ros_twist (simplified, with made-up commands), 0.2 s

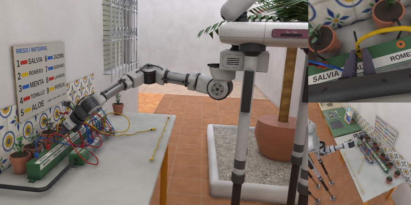R 926 306 103, 70 6 -71, 9 -100 1, 13. Base. Camera 89 1435 592, 31 -92 -23, -95 -32 2

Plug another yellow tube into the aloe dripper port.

twist: {linear: {x: -0.001, y: -0.001, z: -0.040}, angular: {x: 0.00, y: 0.00, z: 0.00}}
gripper: {position: 0.000}
cmd_vel: {linear: {x: 0.000, y: 0.000}, angular: {z: 0.00}}
